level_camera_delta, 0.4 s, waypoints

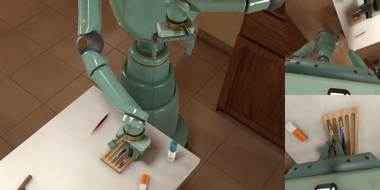R 41 1301 823, 0 100 0, -79 0 62, 18. L 157 1015 1042, 0 100 0, -98 0 -21, 110. Camera 2125, 5 77 64, 100 -6 0

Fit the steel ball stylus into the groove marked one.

R500486500500500500500 L500500500
